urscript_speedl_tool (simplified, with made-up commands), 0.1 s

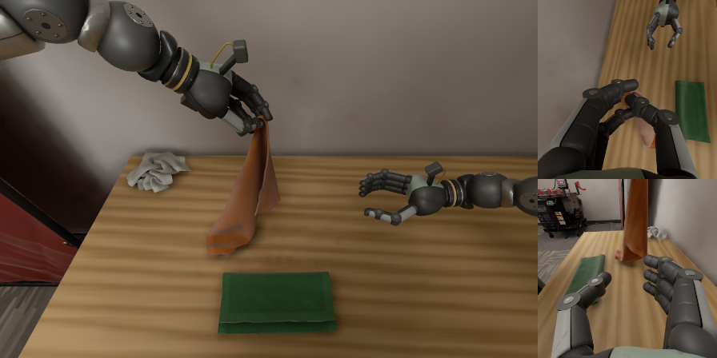R 233 450 330, -97 25 8, 7 -6 100, 47, tips 0 -33 145, 23 31 147, 0 32 146, -23 31 147. L -22 272 390, 68 69 25, 7 27 -96, 0, tips 0 5 142, 23 5 142, 0 -10 148, -23 10 142. Base. Head 0 49. Camera 1443, 0 75 66, 100 0 0

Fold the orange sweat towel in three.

right: speedl(in_tool([-0.030, 0.001, -0.013, -0.05, 0.02, -0.01]), a=5)
right: rq_move(161)
right: set_thumb([0.000, 0.000, 0.000])
right: set_index([0.000, 0.000, 0.000])
right: set_middle([0.000, 0.000, 0.000])
right: set_ring([0.000, 0.000, 0.000])
left: speedl(in_tool([0.039, 0.011, 0.050, -0.03, 0.07, -0.02]), a=5)
left: rq_move(254)
left: set_thumb([0.000, 0.000, 0.000])
left: set_index([0.000, 0.000, 0.000])
left: set_middle([0.000, 0.000, 0.000])
left: set_ring([0.000, 0.000, 0.000])
set_base([0.000, 0.000, 0.00])
set_head([0.00, 0.00])
